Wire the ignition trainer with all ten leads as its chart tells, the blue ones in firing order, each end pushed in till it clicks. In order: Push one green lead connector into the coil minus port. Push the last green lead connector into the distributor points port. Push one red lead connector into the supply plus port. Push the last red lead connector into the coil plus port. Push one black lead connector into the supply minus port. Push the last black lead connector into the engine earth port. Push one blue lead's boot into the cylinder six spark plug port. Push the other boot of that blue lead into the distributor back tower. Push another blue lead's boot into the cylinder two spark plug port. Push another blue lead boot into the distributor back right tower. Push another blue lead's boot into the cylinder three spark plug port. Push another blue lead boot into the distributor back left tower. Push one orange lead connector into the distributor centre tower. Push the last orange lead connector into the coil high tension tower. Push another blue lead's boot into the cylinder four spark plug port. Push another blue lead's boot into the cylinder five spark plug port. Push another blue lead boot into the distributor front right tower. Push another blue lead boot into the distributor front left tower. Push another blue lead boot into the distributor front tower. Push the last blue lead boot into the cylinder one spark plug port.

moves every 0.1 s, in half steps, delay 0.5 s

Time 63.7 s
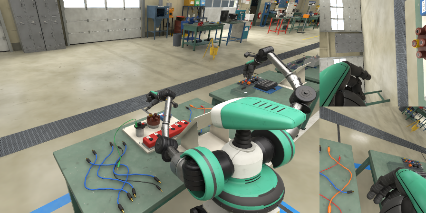C529 R651616568500600500495500600027t515526624i521568626m504568625r488569622l472571609e682607475 L485664550429570502504507400070t515511623i515396624m506456574r490460566l479461559e513670452

L509492491498500466500e491482500
L509494491498500466500e485478499
L508496493499500469500e488484497
L505494494500500480500
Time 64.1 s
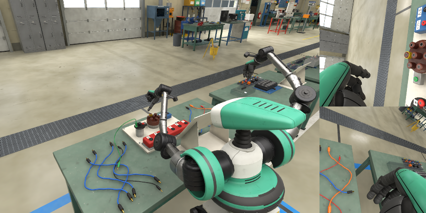C529 R651616568500600500495500600027t515526624i521568626m504568625r488569622l472571609e682607475 L487664549449586502505505400072t515512623i516394623m506456574r490460566l479461559e512666452

hold
hold
hold
hold
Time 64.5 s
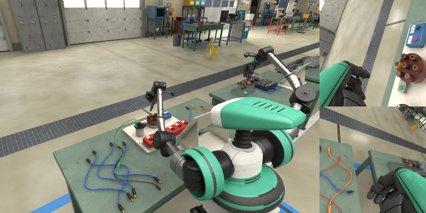C529 R651616568500600500495500600027t515526624i521568626m504568625r488569622l472571609e682607475 L490663547472596501506503400072t515512623i516394624m506456574r490460566l479461559e510663452

L500500500
hold
hold
L500496500
L500492500
